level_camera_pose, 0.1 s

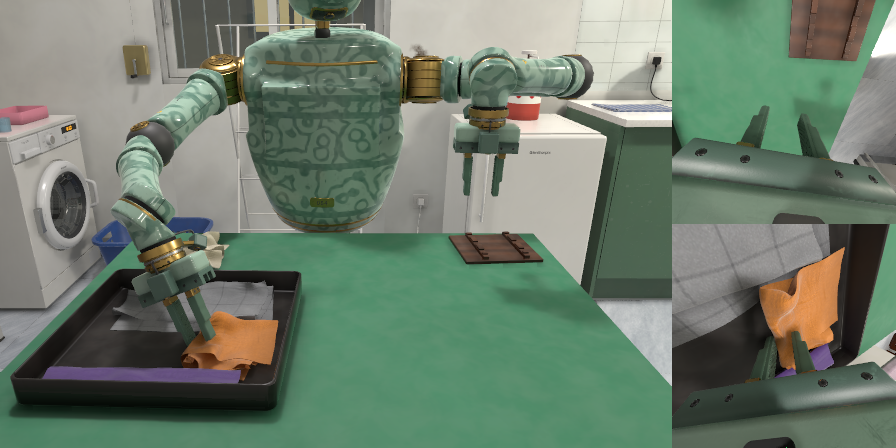R -216 447 693, 38 89 -25, 91 -41 -9, 22. L 273 288 940, 0 100 0, 99 0 -12, 41. Base. Camera 479, 0 36 93, 100 1 0
R446612423538589475591459491022 L568572485500600500599500488041 B500500500

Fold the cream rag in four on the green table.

R442611423535591476592462491022
